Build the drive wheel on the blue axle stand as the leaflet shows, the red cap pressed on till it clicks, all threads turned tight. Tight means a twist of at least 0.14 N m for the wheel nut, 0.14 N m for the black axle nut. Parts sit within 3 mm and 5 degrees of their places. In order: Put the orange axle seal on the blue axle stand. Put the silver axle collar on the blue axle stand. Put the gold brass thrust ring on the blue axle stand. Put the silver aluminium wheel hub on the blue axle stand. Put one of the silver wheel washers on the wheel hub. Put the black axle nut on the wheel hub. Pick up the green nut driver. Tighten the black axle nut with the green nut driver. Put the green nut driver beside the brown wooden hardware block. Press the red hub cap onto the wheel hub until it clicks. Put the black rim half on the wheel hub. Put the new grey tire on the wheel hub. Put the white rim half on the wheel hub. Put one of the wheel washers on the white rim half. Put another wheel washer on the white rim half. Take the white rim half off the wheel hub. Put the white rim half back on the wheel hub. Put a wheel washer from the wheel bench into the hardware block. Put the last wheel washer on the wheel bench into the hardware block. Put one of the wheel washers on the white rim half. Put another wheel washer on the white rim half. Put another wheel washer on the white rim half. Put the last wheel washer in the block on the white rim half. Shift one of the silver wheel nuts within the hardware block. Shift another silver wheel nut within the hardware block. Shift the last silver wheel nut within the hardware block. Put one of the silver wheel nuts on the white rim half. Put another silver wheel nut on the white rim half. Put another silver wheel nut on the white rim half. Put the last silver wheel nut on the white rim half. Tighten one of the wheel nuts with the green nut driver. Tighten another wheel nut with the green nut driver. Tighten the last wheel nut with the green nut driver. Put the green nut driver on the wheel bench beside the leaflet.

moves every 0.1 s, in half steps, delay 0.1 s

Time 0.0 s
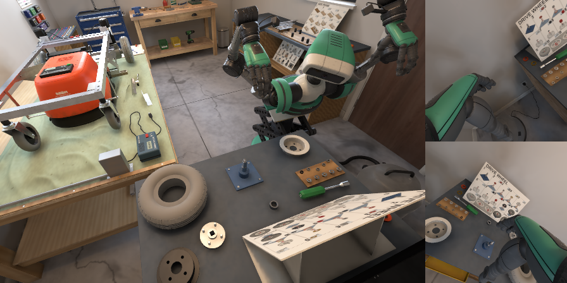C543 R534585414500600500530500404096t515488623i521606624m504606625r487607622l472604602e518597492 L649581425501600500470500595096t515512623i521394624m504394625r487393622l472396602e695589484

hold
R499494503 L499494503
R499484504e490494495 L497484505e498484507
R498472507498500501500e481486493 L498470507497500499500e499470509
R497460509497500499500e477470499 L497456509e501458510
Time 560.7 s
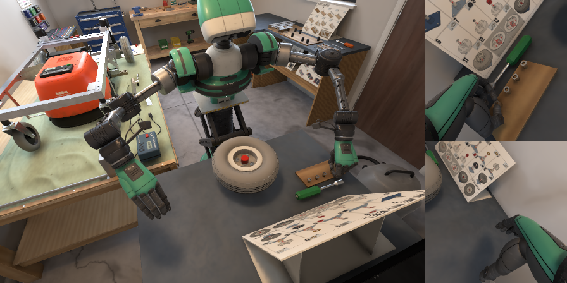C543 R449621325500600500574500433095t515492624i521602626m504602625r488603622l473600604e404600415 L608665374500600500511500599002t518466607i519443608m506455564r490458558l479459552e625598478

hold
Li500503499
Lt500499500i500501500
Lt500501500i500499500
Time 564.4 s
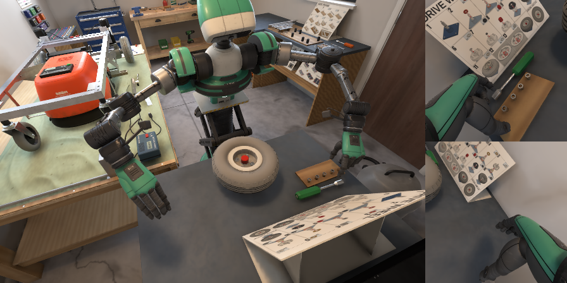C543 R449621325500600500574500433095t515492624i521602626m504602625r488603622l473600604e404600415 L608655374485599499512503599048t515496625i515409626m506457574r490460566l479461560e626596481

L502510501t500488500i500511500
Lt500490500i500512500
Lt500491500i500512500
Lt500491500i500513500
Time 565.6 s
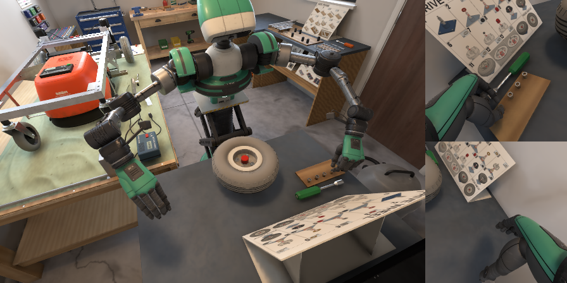C543 R449621325500600500574500433095t515492624i521602626m504602625r488603622l473600604e404600415 L607659374478598500519504598000t516464622i517445623m507456573r490459565l479461558e625600480

L500518500
L501508503i499497501
hold
hold
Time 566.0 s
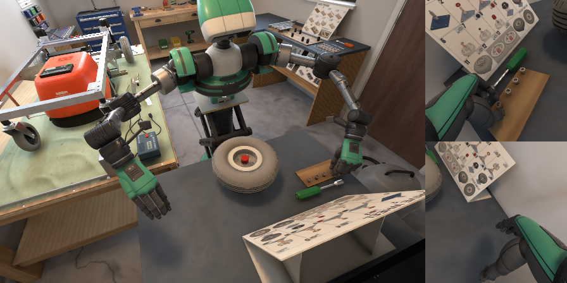C543 R449621325500600500574500433095t515492624i521602626m504602625r488603622l473600604e404600415 L608663374478598500521504598009t515470624i515436625m507456575r490460566l479461560e625602479

Lt500498500i500502500
Lt500496500i501505500
hold
L500498500t499497500i500505500
Lt499497500i500505500
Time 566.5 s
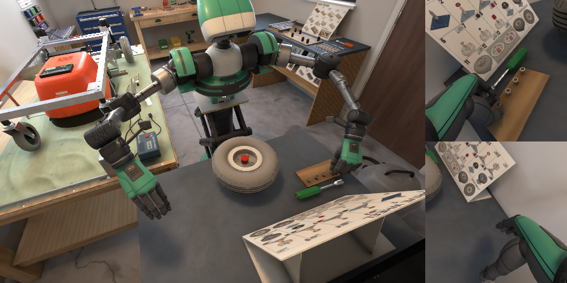C543 R449621325500600500574500433095t515492624i521602626m504602625r488603622l473600604e404600415 L608663374478598500521504598004t515467624i516440625m507456575r490460566l479461560e625602479

Lt500499500i500503500
Lt501497499i501504498m500500499r500500499l500500499
Lm500500497r500500497l500500498
Lt501494499i501505499l501500497
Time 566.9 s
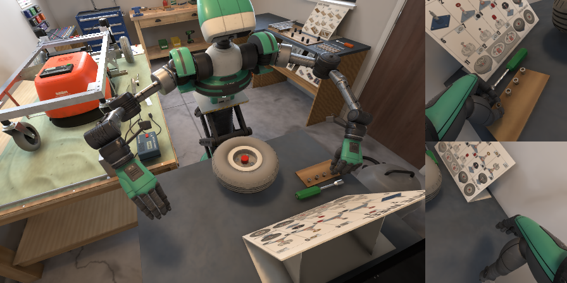C543 R449621325500600500574500433095t515492624i521602626m504602625r488603622l473600604e404600415 L608663374478598500521504598003t515467624i516442625m507456574r490460565l478461559e625602479

Lm500500497r500500497
Lm500500497l500499498
Lm500500497r500499498
hold
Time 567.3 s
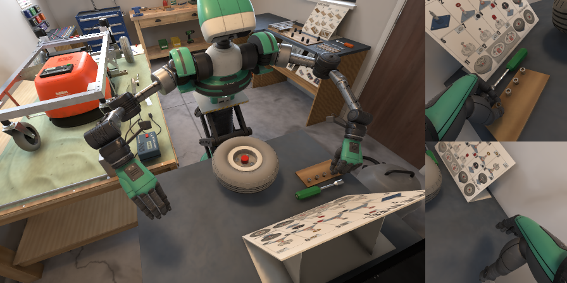C543 R449621325500600500574500433095t515492624i521602626m504602625r488603622l473600604e404600415 L608663374478598500521505598002t515466625i516442626m507456570r490460562l479460556e625602479

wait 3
L500496500
L500494500
L500490500
L499486502
